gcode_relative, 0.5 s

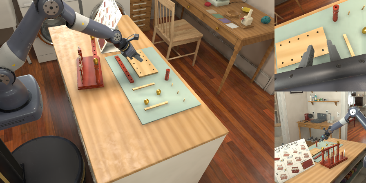R 737 36 146, 67 -4 -74, -5 -100 1, 35. Base. Camera 288 -871 891, 31 63 -71, 91 -40 4

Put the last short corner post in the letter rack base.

G91 G1 X90.2 Y-74.0 Z-23.3 A0.2 B0.6 C2.4 S35.5
